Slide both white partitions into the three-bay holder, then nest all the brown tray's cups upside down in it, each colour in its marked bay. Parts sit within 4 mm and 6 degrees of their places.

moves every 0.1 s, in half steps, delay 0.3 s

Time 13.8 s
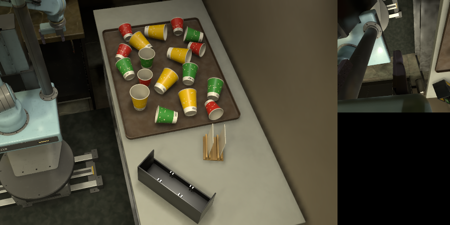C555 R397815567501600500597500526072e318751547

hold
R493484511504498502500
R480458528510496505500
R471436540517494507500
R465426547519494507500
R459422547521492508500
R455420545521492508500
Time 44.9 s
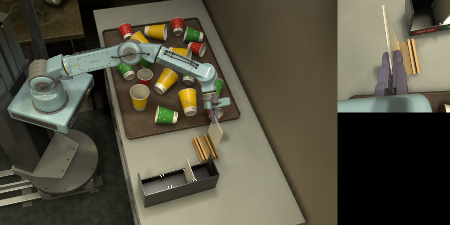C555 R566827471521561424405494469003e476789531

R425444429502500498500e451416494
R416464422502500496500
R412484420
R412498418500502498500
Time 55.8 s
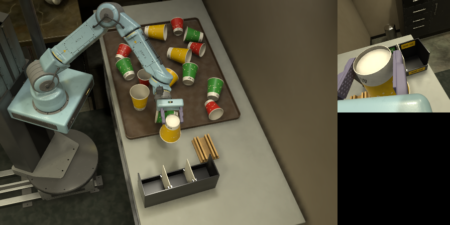C555 R513808451513508401401498486059e456764553

R470510420494484498500
R467518412498488498500
R475530428
R485534455
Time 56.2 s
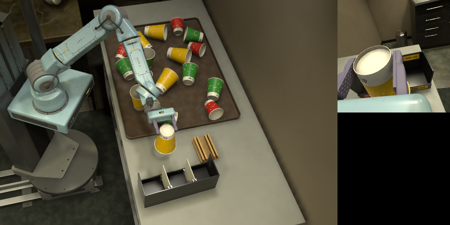C555 R507809437528501404404499472059e460766548

R495522480
hold
hold
hold
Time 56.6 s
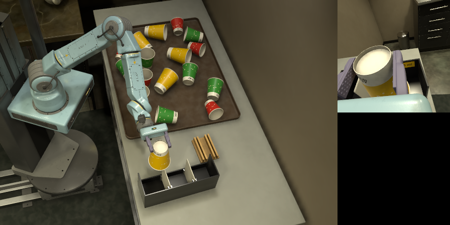C555 R503815426530500405405499470059e464768538

R486500477
R474502452
R473502432500498500500
R483506429
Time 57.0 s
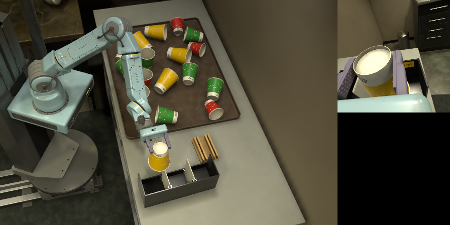C555 R502815424530500405405499470059e464767536

R494528442
R503556462
R507574481e536560477
R502580494
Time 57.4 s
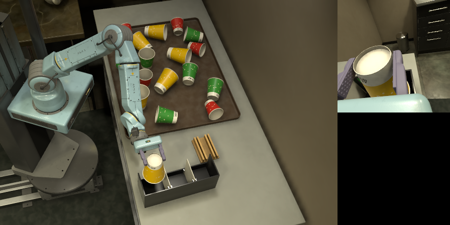C555 R498817410531500405405499469059e466769523

R500582502
R500580502
R500576500
R500564500
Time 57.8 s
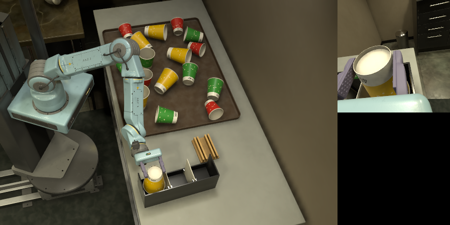C555 R499834408531500405405499469059e474782519

R500548500
R500534500
R500518500
hold
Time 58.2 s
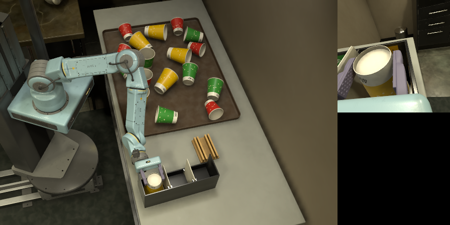C555 R499848408531500405405499469059e478793517

hold
R500500500500500500505
hold
hold
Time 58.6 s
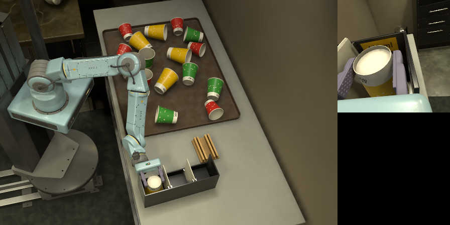C555 R499851408531500405405499469059e478795516

hold
R498496500
R496490498
R494468504
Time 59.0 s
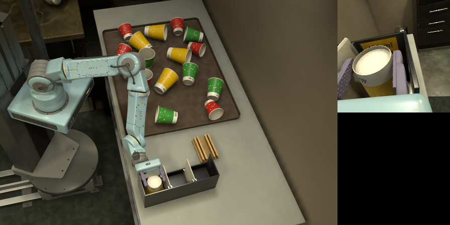C555 R499851408531500405405499469064e479795516

R493438519e482448527
R495430546e476436552
R502446578502500498500e473440572
R510470604510500493506e470446584
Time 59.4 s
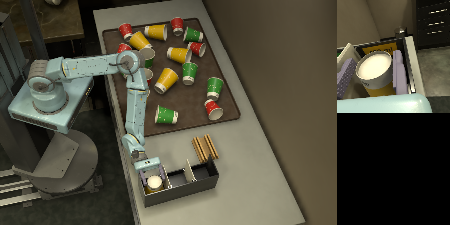C555 R498843409532500405405499468064e476789519

R515488621517500485500
R516504629528502476500
R518512629538504469500
R520514629543504463500
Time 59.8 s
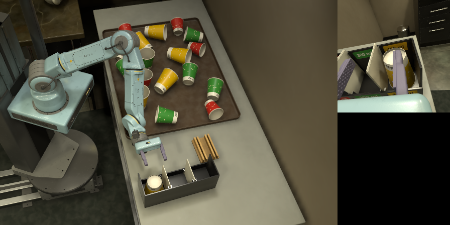C555 R499836430532505405405507468070e470776536

R520516631547508460500
R520516629549512462500
R520514633549514462500
R520514629548516464500
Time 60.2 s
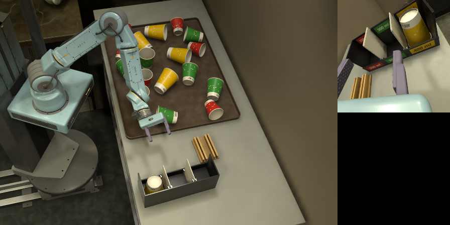C555 R503838458533525409411540479070e457761545

R520514631549520464500
R518514631548524466500
R518514631548526470500
R520514631548528472500
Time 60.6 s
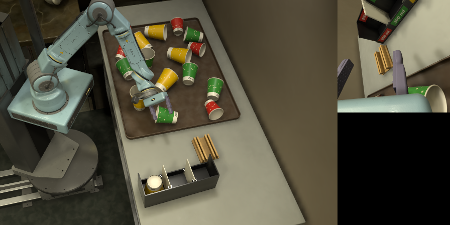C555 R507841487533548419426566509070e446751548

R518514631548530472500
R518514633546534475500
R518512635546536477500
R518512631545536481500
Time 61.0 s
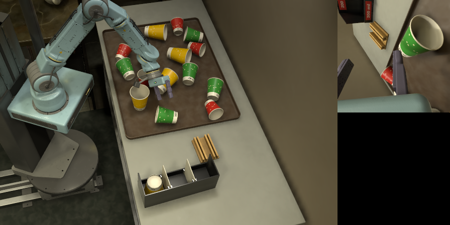C555 R511844516531567433447571547070e442748550

R518512633545538483500
R518514633545542485500
R518514633545542487500
R518512631543544491500
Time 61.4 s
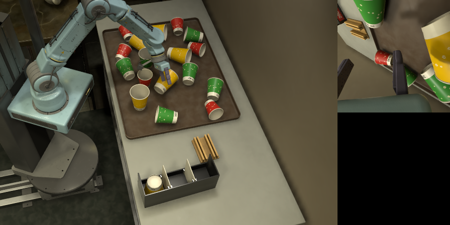C555 R515847545527583451476555580070e443750553

R518510633542546495500
R518510633540544497500
R518512633538544497500
R518512629532538500500
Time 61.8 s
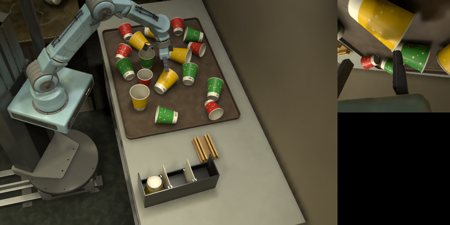C555 R519849574521594472510527596070e448757558

R517510625524530502500
R516508609516520501500
R514508585508508499500
R510506555502502500500
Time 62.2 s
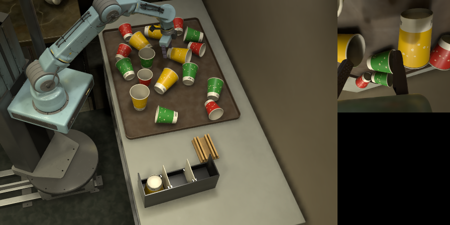C555 R523851603516598490537504593070e452768567

hold
R502500504
hold
R500502500
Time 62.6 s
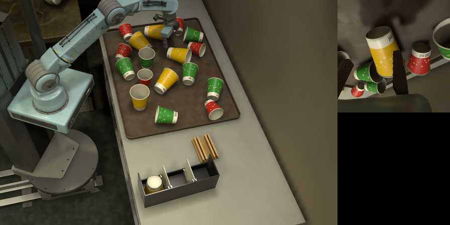C555 R525853616515599493541501591070e454777574

hold
R500504498
R506530498502502500500
R510560495
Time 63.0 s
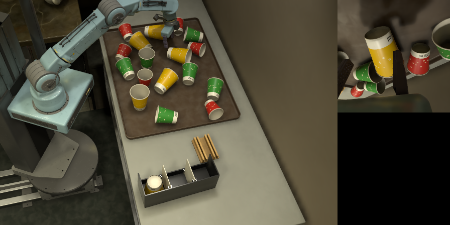C555 R525853616515599493541501591070e454777574

R512576495
R510570495
R507558491
R503540490
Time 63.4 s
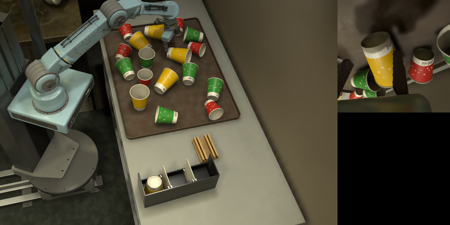C555 R526863615515599493541500591070e457782575

R502518494
R500506498
hold
R500498500500500502492
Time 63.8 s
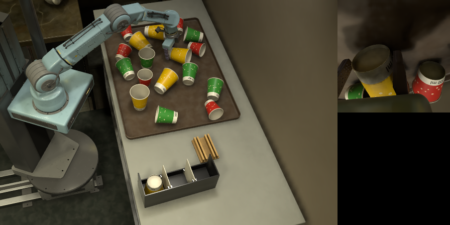C555 R527872614515599493541500591070e459786575

hold
R500500500500500500500
hold
hold
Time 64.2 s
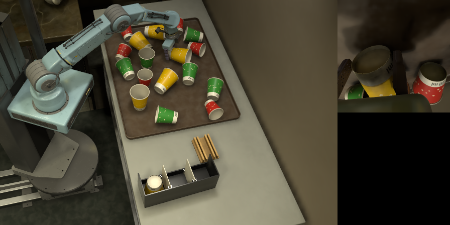C555 R528872614514599493541500591062e460787575

hold
R500500500500500500497
hold
hold
R500500500500500500497
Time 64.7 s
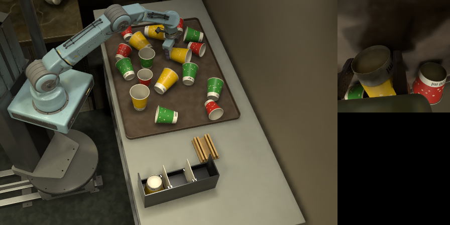C555 R527872614515599493541500591062e459787575

hold
hold
hold
hold
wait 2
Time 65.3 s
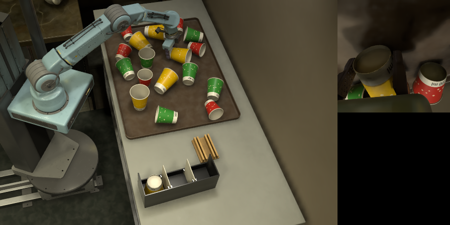C555 R527872614515599493541500591059e459787575

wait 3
R500462496
R499420492
R497388480496494498500
R496380470490488499500
R497376460482478499500
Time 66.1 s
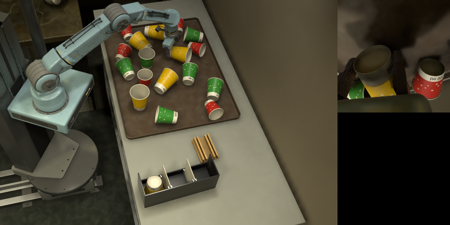C555 R527864613515599494541500591058e458782574

R496378448474470498500
R493392426468462500500
R489406405462456503500
R489430382458454505500
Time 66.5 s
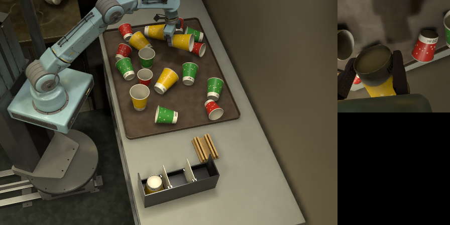C555 R526838604518597484527511596058e451768569

R487454375458456507500
R486474367459458509500
R486486363457458511500
R484494361455460515500
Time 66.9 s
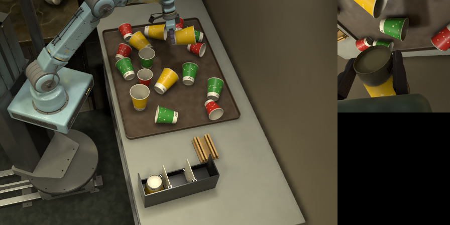C555 R524821581523590463495539592058e443754562

R484496361455462517500
R484496361455464521500
R484496361454466523500
R484498365454468523500
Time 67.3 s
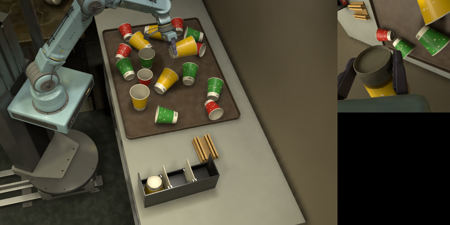C555 R520819551528578444464563569058e436745553

R484498365454470525500
R484496363454472529500
R484494365454474529500
R484494365454476531500e510500475
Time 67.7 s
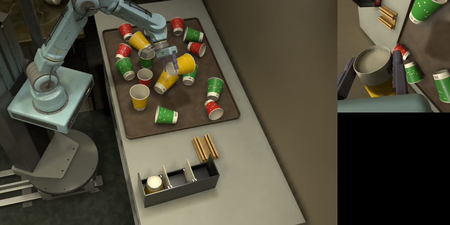C555 R516818521531561427439572533058e434741547

R484494367454480533500e516506477
R484496369454484533500e525512482
R482496367452486536500
R482494369452488536500
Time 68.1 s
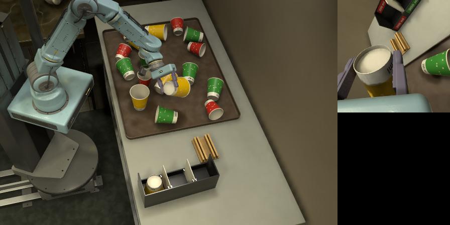C555 R513817492532541415419559498058e436741542

R482494369454492535500
R484494369456494535500
R484494369460496533500
R483496375468498526500
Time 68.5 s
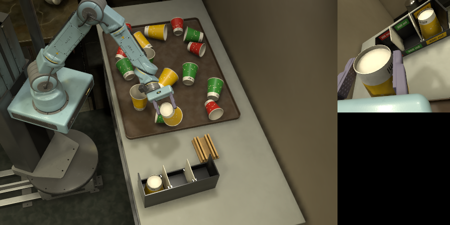C555 R509816463532518407408529474058e444746538

R483498381477500518500
R488498399487500509500
R491498426494500504500
R495498460
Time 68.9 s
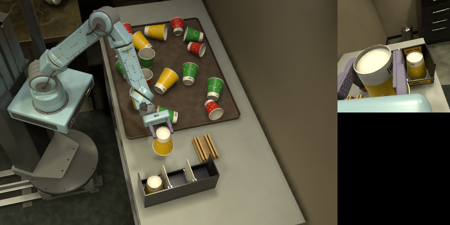C555 R505815435531502405405502469058e455755530

hold
R500500502
hold
hold
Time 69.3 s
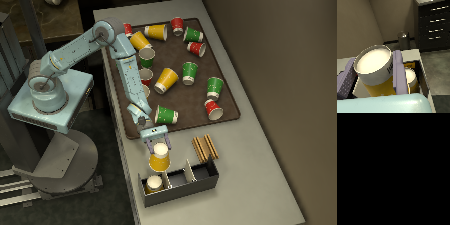C555 R504814425531500405405499469058e457757523

hold
R482502475
R466506446
R470510424
R488516425
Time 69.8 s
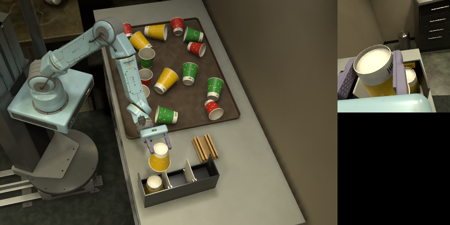C555 R503814425531500405405500469058e457757522

R498546448
R502576476
R504590496
R500590500
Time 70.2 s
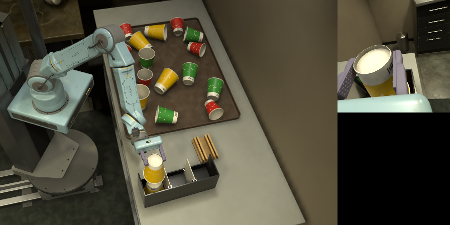C555 R498818409531500405405500469058e461762511

R498584500
R500576500
R500558500
R500542502
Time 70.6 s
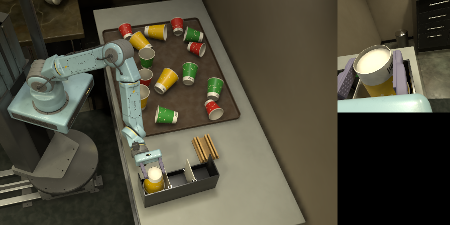C555 R499837408531500405405500469058e470776507

R500520500
R502508500500500500500
R502504500
hold
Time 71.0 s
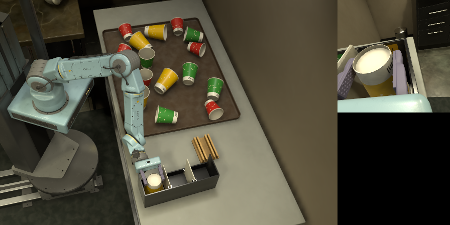C555 R498848408531500405405500469060e473784506

R500500500
hold
hold
hold
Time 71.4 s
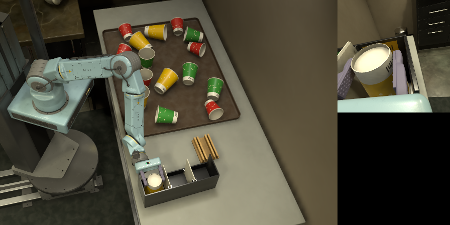C555 R499849408531500405405500469060e473784506

R500498500500500500504
hold
R500500500
hold
hold
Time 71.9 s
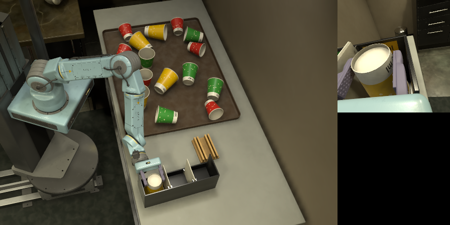C555 R499848408531500405405500469064e473784506

R498494500
R496486500
R494466506
R495446518
R505448546507500489500
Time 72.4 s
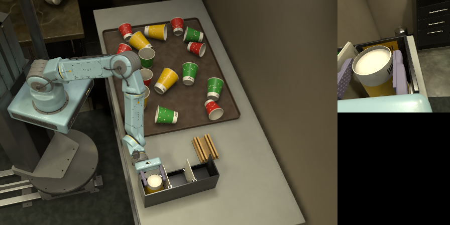C555 R498848408531500405405500469064e473783506

R519466571518502475507
R523486572529506458500
R518500557540512445500
R515506543546516438500
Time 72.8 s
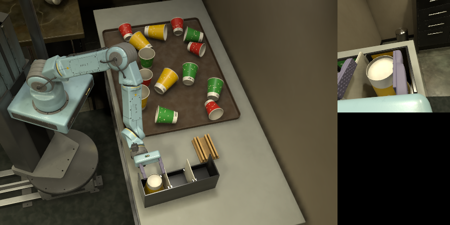C555 R499838415531502405405507469064e467771512

R515508537545518436500
R515510535543522437500
R515510535541526437500
R515508537540528439500
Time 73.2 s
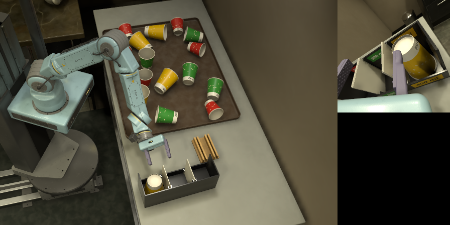C555 R503838427526518405416552486071e459760510

R513508537540532441500
R513510535540536441500
R513510535538538441500
R515510537536540443500
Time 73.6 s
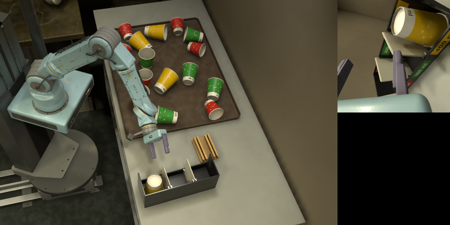C555 R506840435521536409450584522071e454755506

R515510537536544445500
R513510537536548447500
R513510537534550449500
R513510539532554449500
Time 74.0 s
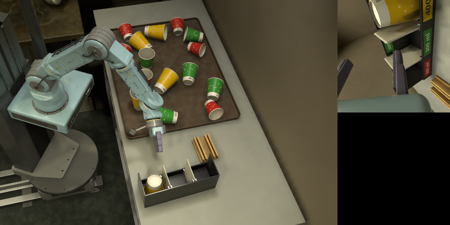C555 R509842442515553416501585553071e451753502

R515510537529556454500
R515510539529560456500
R513510539529560458500
R513508539527562460500
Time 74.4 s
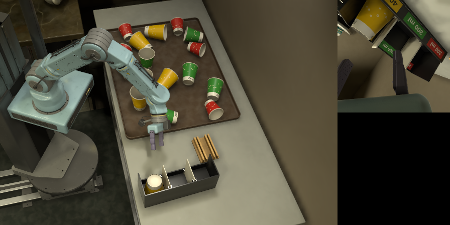C555 R512844451508568427553559561071e450753500

R513508537525566462500e505510486
R513508537524568466500
R513508537522570468500
R515508539522570472500
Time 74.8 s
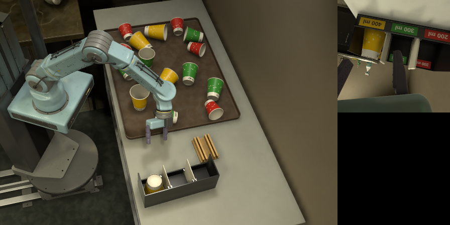C555 R515846459501580440590525535071e451755498

R513508539520572474500
R513508537518574477500
R513508539517574481500e514516495
R513508539515576485500e516520495
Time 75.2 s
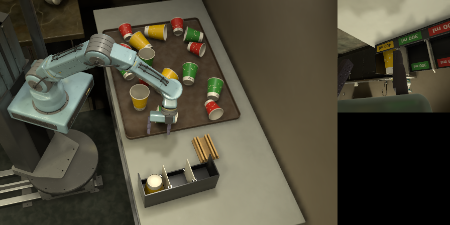C555 R518848467493590456599500485071e454758497

R513508537515576487500
R513506541513578489500
R513506539512578493500
R515506543510578497500
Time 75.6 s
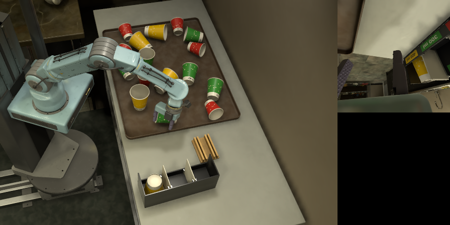C555 R521850476486595473574492433071e457762497

R518508547510578501500
R520510553508564503500e521526510
R520510555504546504500e521524512
R515506539502524502500
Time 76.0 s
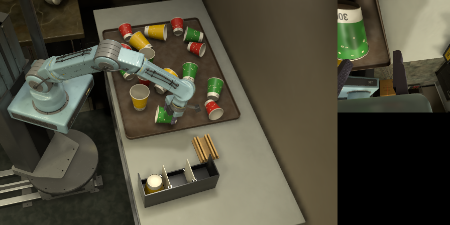C555 R524851485480598491523496403071e462767500

R505502516500508500500
hold
hold
R492530499
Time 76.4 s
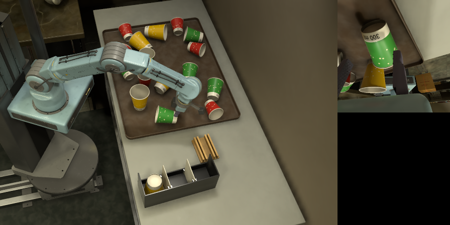C555 R527853495477597501493499400071e465770502

R484560497
R482576497
R484570501
R486556505
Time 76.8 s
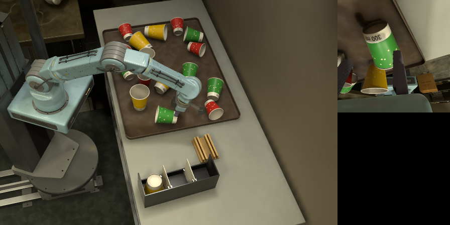C555 R526857495477597501493499400071e465771501

R491538509
R494518506
hold
hold
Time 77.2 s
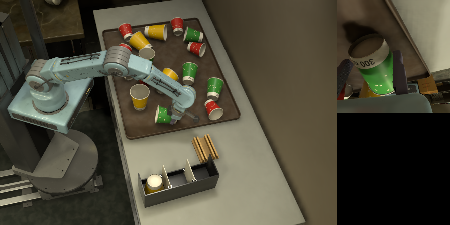C555 R523871495477597501493499400071e468775501

R500500500500500500493
hold
hold
hold
